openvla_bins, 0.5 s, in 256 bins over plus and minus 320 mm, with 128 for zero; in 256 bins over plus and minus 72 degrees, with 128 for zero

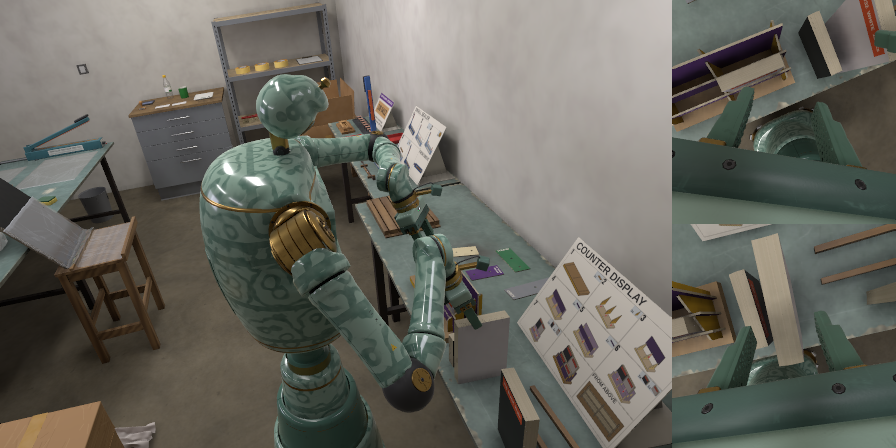R 316 212 1086, 52 71 46, 14 47 -87, 57. L 247 57 1223, 49 83 25, -41 48 -78, 56. Base. Camera 933, -13 -87 -48

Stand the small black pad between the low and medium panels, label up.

138 139 136 128 128 128 81 128 128 128 128 128 128 131 128 128 128
